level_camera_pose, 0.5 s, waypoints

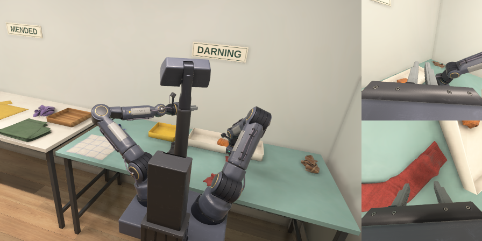R 406 777 1268, 20 94 29, 66 -35 66, 55. L 121 464 1288, 92 0 40, 40 0 -92, 13. Base. Camera 861, 3 40 92, 100 -8 0
R601694567520594529566465566055 L530616572592500540540500408013 B500500500

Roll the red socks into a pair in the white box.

R580690537500600500587500549055
